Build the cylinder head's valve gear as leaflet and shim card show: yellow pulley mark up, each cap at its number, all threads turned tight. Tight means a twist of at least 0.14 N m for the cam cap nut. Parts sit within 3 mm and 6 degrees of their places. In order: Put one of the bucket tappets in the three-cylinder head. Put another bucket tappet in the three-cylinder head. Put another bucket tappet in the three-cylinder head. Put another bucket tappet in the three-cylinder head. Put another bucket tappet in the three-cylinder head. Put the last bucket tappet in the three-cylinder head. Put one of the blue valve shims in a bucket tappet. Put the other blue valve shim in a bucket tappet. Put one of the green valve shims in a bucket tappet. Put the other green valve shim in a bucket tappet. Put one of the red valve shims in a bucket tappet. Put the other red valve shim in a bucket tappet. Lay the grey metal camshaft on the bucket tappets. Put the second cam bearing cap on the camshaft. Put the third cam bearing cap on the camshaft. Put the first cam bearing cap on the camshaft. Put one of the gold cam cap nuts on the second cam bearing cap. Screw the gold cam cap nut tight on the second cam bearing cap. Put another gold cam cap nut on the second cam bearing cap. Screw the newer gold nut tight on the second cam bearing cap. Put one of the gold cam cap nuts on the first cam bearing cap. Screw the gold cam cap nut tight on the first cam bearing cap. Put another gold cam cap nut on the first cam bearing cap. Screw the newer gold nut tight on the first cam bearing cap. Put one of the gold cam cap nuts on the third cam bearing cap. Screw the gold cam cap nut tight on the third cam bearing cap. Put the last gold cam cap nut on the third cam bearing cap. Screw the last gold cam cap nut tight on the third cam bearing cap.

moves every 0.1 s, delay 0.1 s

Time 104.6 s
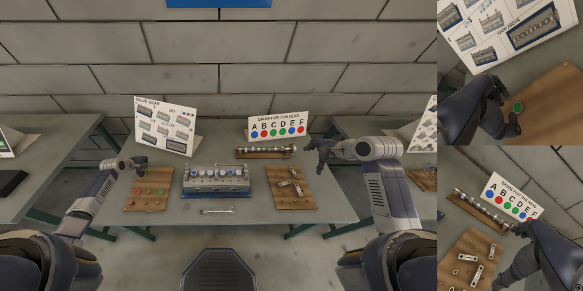C549 R597624339500600500499500600096t515488623i521606624m504606625r487607622l472604602e607611246 L396677358500600500502500400021t517478606i517428607m506456574r490460566l479461559e397614255 E500549

L500517500
L500515499
L500508499
L500502499
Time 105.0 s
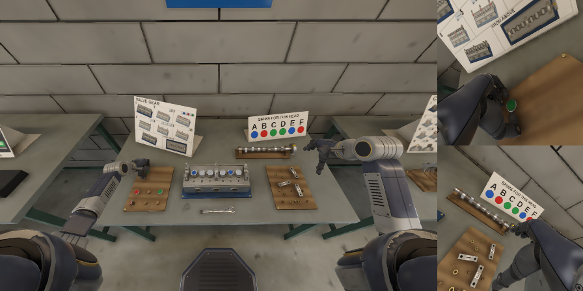C549 R597624339500600500499500600096t515488623i521606624m504606625r487607622l472604602e607611246 L396684358500600500501500400021t517478606i517428607m506456574r490460566l479461559e399615256 E500549

hold
Li500500501
Lt500496500i500504501
hold
Lt501496500i501505500
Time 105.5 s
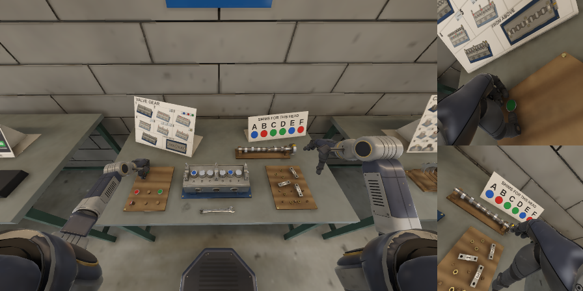C549 R597624339500600500499500600096t515488623i521606624m504606625r487607622l472604602e607611246 L396684359500600500501500400018t517476606i517430607m506456574r490460566l479461559e399615257 E500549

Li501505500
Lt500498500i500505500
Lt500498500i500504500
Lt500497500i500504500
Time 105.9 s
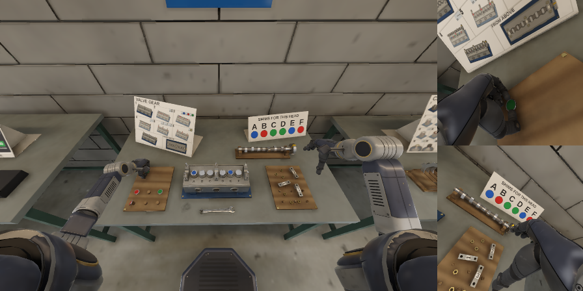C549 R597624339500600500499500600096t515488623i521606624m504606625r487607622l472604602e607611246 L396684358500600500501500400011t517472606i518436607m506456574r490460566l479461559e399615257 E500549

Lt500501500i500501500
Lt500499499i500502499m500500498r500500499l500499499
Lt500498499i500503499m500500497r500500497l501500497
L500499499t500496499i500504499m500500497l501500497
L500495499m500500497r500500497l501500497
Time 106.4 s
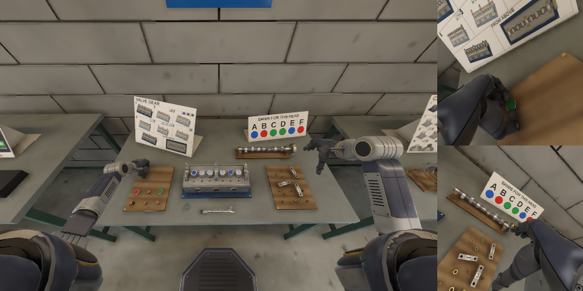C549 R597624339500600500499500600096t515488623i521606624m504606625r487607622l472604602e607611246 L396684358500600500501500400011t517472606i518437607m507456573r490460565l479461558e399615257 E500549

L500489500i501504499m500500497r500500497l500500498
L501482500t500499499i500503499m500500497l500499498
L505478498m500500497r499499498
L514475496
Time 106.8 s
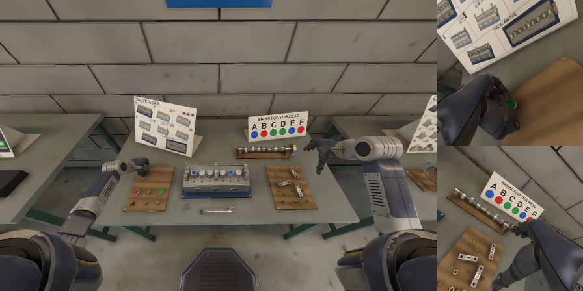C549 R597624339500600500499500600096t515488623i521606624m504606625r487607622l472604602e607611246 L396680358500600500501500400010t517471607i518437608m507456569r491460561l479461555e398615256 E500549

L525474495e499500493
L535474493m500500501l500500501e501502494
L541474492e505505496
L543473491i501503498e507506499
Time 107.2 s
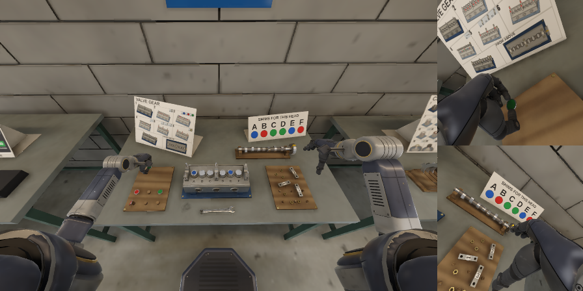C549 R597624339500600500499500600096t515488623i521606624m504606625r487607622l472604602e607611246 L406669357500600500501500400010t517471607i518437608m507456567r490459560l479460554e398616253 E500549

L543473491500500500500t500498499i501504498m500500499e506504503
L543474492r500499499l500499499e505503507
L543474492m500499498e505502511
L543473491m500499498r500499498l500499498e506501515
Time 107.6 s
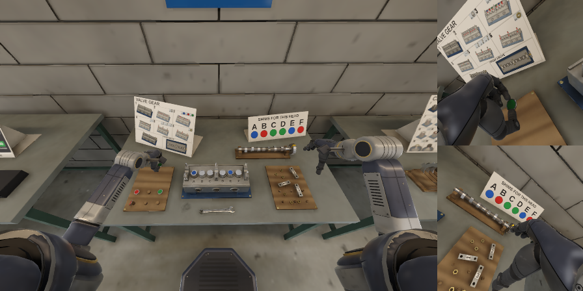C549 R597624339500600500499500600096t515488623i521606624m504606625r487607622l472604602e607611246 L425658353500600501502501400010t517471607i518437608m507456567r490459560l478460554e401618253 E500549

L543473491e506500518
L543474491m500500499e506498522
L542475492e507496526
L538479493e508496526
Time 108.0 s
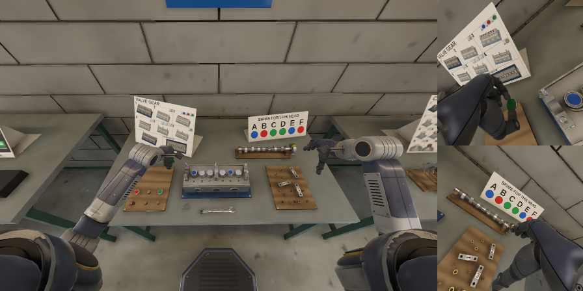C549 R597624339500600500499500600096t515488623i521606624m504606625r487607622l472604602e607611246 L444646350500600500502500400010t517471607i518437608m507455565r490458558l478459553e403618260 E500549

L534484493e508496523
L529491493
L528500494t500499499i500503499
L534508493m500500501r500500501l501500501
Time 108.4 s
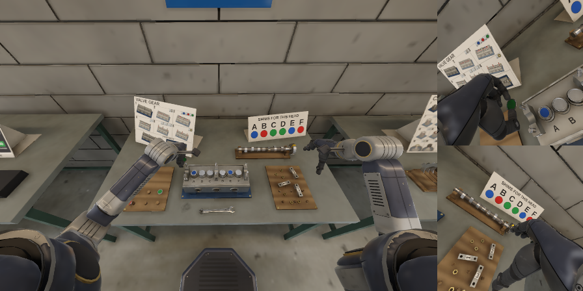C549 R597624339500600500499500600096t515488623i521606624m504606625r487607622l472604602e607611246 L460639347500600500502500400010t517471607i518437608m507455565r490458558l478459553e407617270 E500549

L541512491m500500502l501501501
L544514491r500501502l501501502e521503517
L542514491m500501502e521501517
L532517493e518503510
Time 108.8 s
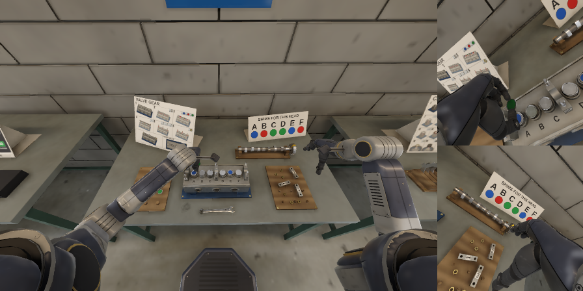C549 R597624339500600500499500600096t515488623i521606624m504606625r487607622l472604602e607611246 L477644344500600500502500400010t517471607i518437608m507456567r490458559l479460554e415619276 E500549

L521521495e513505502
L510521497e507505496
L503518498e503504494
L499510499
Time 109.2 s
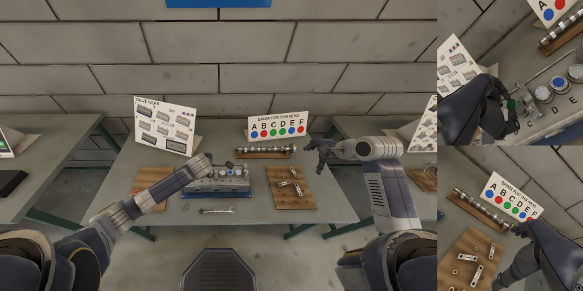C549 R597624339500600500499500600096t515488623i521606624m504606625r487607622l472604602e607611246 L487652342500600500502500400010t518471607i518437608m507457568r490459560l479460555e421620278 E500549

hold
hold
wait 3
L498499499
hold
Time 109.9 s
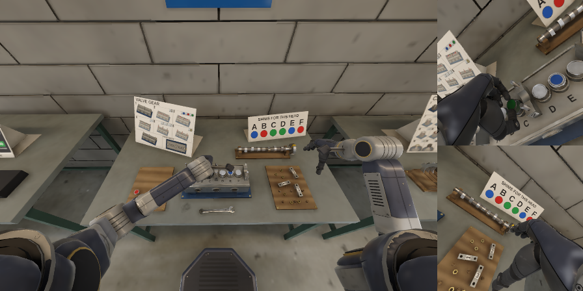C549 R597624339500600500499500600096t515488623i521606624m504606625r487607622l472604602e607611246 L488655343500600500502500400010t518471607i518437608m507457568r490459560l479460555e421621276 E500549

hold
L499500499
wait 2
L499503499501499499500
L500506499502499499500
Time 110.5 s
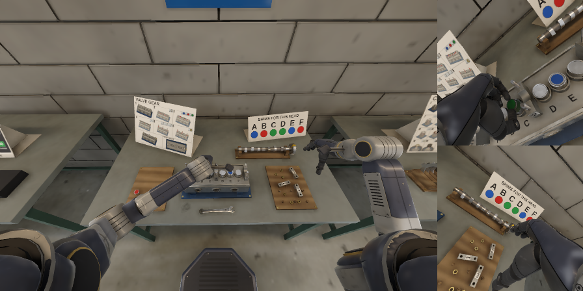C549 R597624339500600500499500600096t515488623i521606624m504606625r487607622l472604602e607611246 L487655343500600500502500400010t518471607i518437608m507457568r490459560l479460555e421621276 E500549

L500506499502500500500
L500505499
hold
L499501499
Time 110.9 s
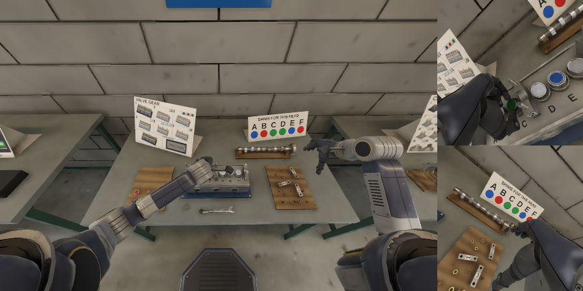C549 R597624339500600500499500600096t515488623i521606624m504606625r487607622l472604602e607611246 L488658343500600502502502400010t518471607i518437608m507457568r490459560l479460555e421622274 E500549

hold
hold
Li501502499
Lt500500499i500501500
Lt500501500i500499500
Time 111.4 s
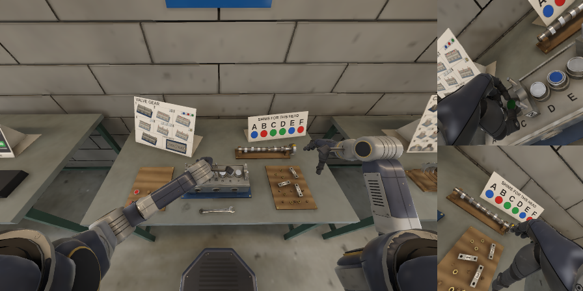C549 R597624339500600500499500600096t515488623i521606624m504606625r487607622l472604602e607611246 L488658343500600502502502400010t518471607i518437608m507457568r490459560l479460555e421623274 E500549

Lt500502500i500498500
Lt500504501i500496500
Lt499506501i499493500m500500503r500500502l500500502
Lt499504500m500500505r500501504l500501504
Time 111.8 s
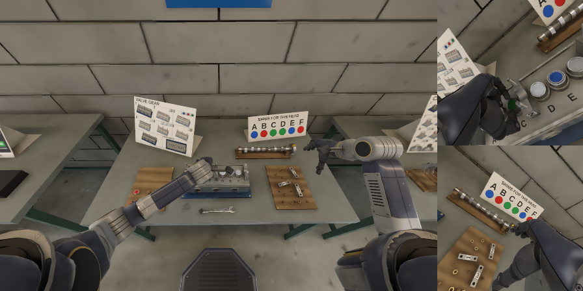C549 R597624339500600500499500600096t515488623i521606624m504606625r487607622l472604602e607611246 L488658343500600502502502400013t517473607i518434608m507457568r490459560l479460555e421623274 E500549

Lr500501504
Lm500500503r500501503
Lr500500502l500500501
L499498499
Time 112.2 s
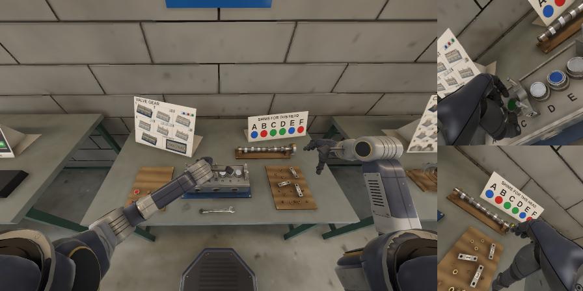C549 R597624339500600500499500600096t515488623i521606624m504606625r487607622l472604602e607611246 L488658343500600502502502400020t517477607i517429608m507457573r490460565l479461559e421623274 E500549

L498491498m500500501
L495483498
L487479496500498502500l501500501
L478478494499497505500e491494504
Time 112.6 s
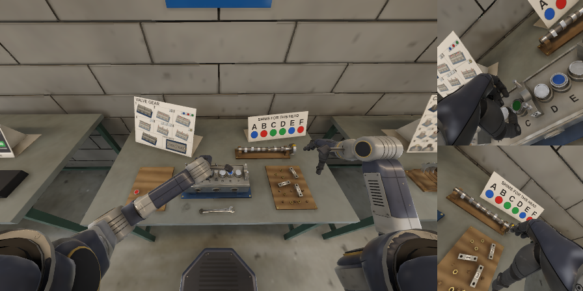C549 R597624339500600500499500600096t515488623i521606624m504606625r487607622l472604602e607611246 L486653342500600502502502400020t517478607i517429608m507457574r490460566l478461559e421622275 E500549

L467480492498496507500e486493501
L459482490498495509500e484494497
L459484490498495510500
L464487491498495510500
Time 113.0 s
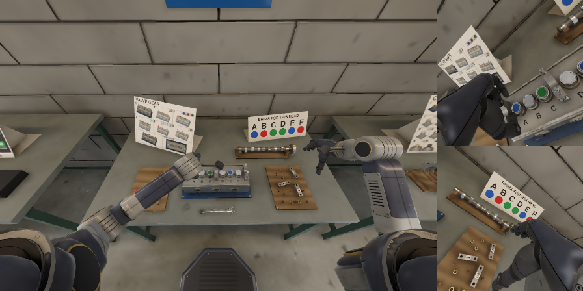C549 R597624339500600500499500600096t515488623i521606624m504606625r487607622l472604602e607611246 L471645339489599500509501400020t517478607i517429608m507457574r490460566l479461560e415620274 E500549

L471491492498497507500
L476495494499498504500
L475504494499498503500e487500485
L472513493499498503500e486501479
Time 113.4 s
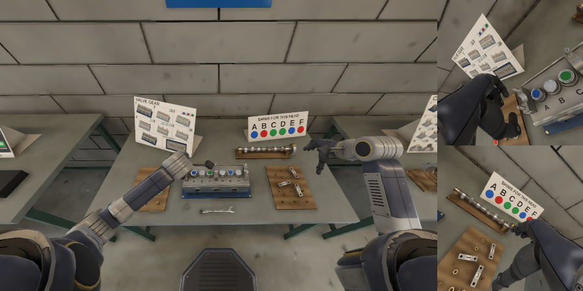C549 R597624339500600500499500600096t515488623i521606624m504606625r487607622l472604602e607611246 L458642336480598497514500401020t517478607i517429608m507457574r490460566l479461560e411619271 E500549

L466520492499497507500e487501477
L462525490498495510500e488500478
L460528490498494510500e488499478
L459529490498495510500e487497478
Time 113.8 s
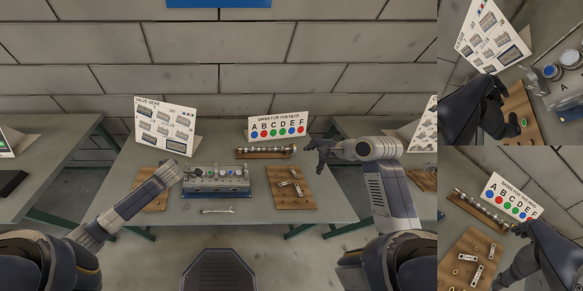C549 R597624339500600500499500600096t515488623i521606624m504606625r487607622l472604602e607611246 L443651332470595493519499402020t517478607i517429608m507457574r490460566l479461560e405619261 E500549

L460528490498495509500e487495480
L462527491499495508500
L470528493499497507500
L481528495499498504500
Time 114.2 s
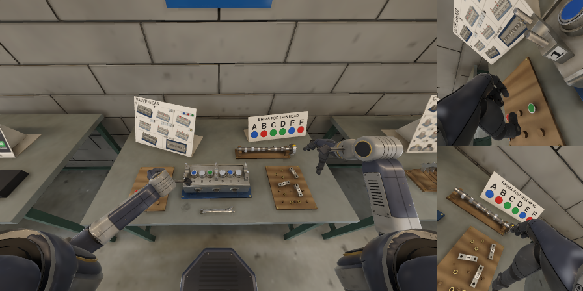C549 R597624339500600500499500600096t515488623i521606624m504606625r487607622l472604602e607611246 L426664328458590488527500404020t517478607i517429608m507457574r490460566l479461560e400617252 E500549

L490524497500499502500
L497519498
L500510499500500500500
hold
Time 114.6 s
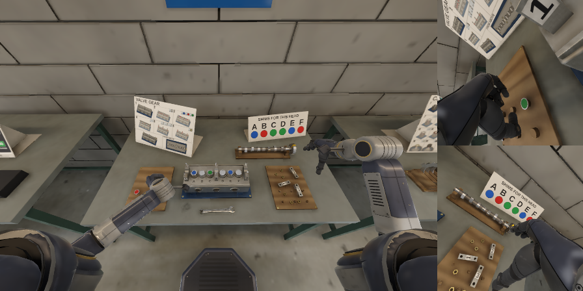C549 R597624339500600500499500600096t515488623i521606624m504606625r487607622l472604602e607611246 L422674327456589487528500404020t517478607i517429608m507457574r490460566l479461560e400618249 E500549

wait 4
L500500499
hold
hold
hold
L500507499
L500514499500500501500
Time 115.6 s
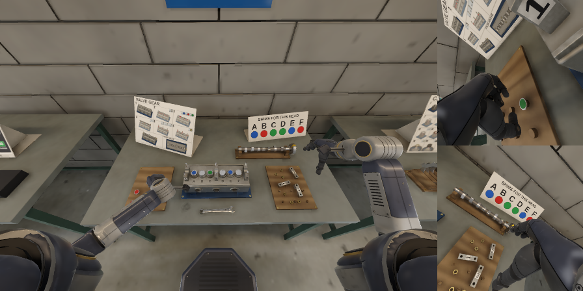C549 R597624339500600500499500600096t515488623i521606624m504606625r487607622l472604602e607611246 L422674327456589487528500404020t517478607i517429608m507457574r490460566l479461560e400618249 E500549

L500516500
L500515500
L500509499
hold
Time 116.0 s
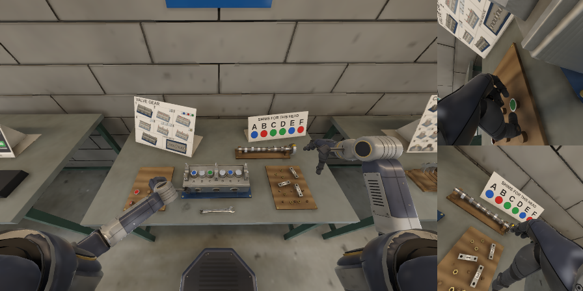C549 R597624339500600500499500600096t515488623i521606624m504606625r487607622l472604602e607611246 L422681327455588487528500404020t517478607i517429608m507457574r490460566l479461560e402619250 E500549

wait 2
Lt501495500i501505500
hold
Li501505500
Li500505500
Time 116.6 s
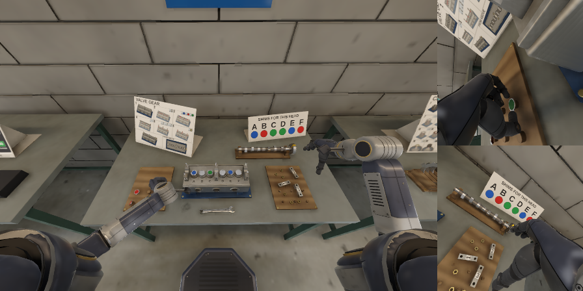C549 R597624339500600500499500600096t515488623i521606624m504606625r487607622l472604602e607611246 L422681327455588487528500404015t517474607i518433608m507457574r490460566l479461560e402619249 E500549

Lt500499500i500505500
Lt500498500i500505500
Lt500497500i501506500
Lt500499499i500502499
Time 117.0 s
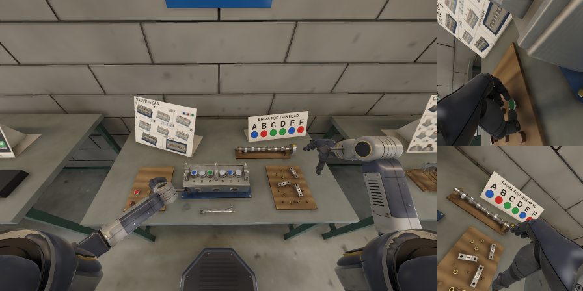C549 R597624339500600500499500600096t515488623i521606624m504606625r487607622l472604602e607611246 L422681327455588487528500404010t517472607i518438608m507457574r490460566l479461560e402619249 E500549

Lt500497498i501503498m500500497r500500497l500500498
Li501503497
L499497499t501495498i501506498m500500497r500500497l500500497
L499492499m500500497r500500497
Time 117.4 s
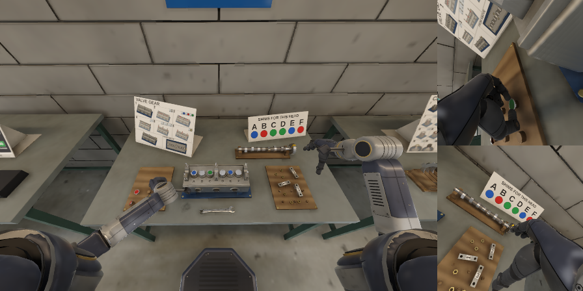C549 R597624340500600500499500600096t515488623i521606624m504606625r487607622l472604602e607611246 L422681327455588487528500404010t517471607i518438608m507457572r490460564l479461558e402619250 E500549

L500486500t500496498m500500497l501499498
L502481500i501506497m500500497r500500497l501499498
L508475500m500500497l500499498e498498507
L517469502500502500500
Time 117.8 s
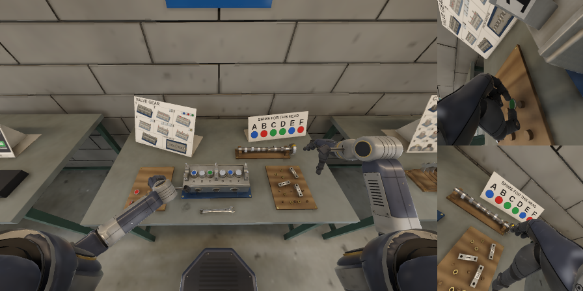C549 R597624339500600500499500600096t515488623i521606624m504606625r487607622l472604602e607611246 L423676328455588487528500404009t518471607i518438609m507457568r490460561l479460555e401619250 E500549

L526466504500503500500m500499498r500499498l500499498
L532464505500503500500
L535464505500503500500
L536464505500503500500m500500499r500499499l500500499e518501533
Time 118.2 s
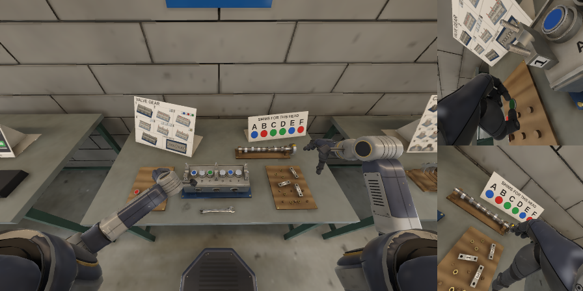C549 R597624339500600500499500600096t515488623i521606624m504606625r487607622l472604602e607611246 L433661330455589489524500403010t518471607i518438609m507456566r490459558l479459553e404619257 E500549

L537466506500503500500e519497538
L539469507500504500500e522495540
L542473507500504500500e526494540
L544478507500504500500e529492539
